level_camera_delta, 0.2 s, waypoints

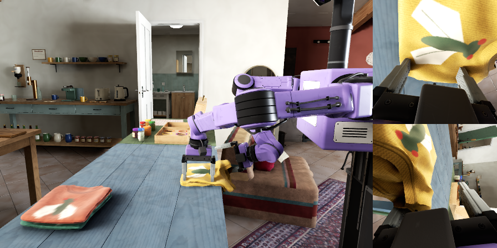R 153 344 1014, -85 31 43, -28 -95 14, 94. L 47 375 887, 0 100 1, 100 0 -9, 94. Base. Camera 1197, 0 19 98, 100 0 0

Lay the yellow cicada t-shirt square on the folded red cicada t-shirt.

R498499500500500500500 L501502500500500499499 B500500500
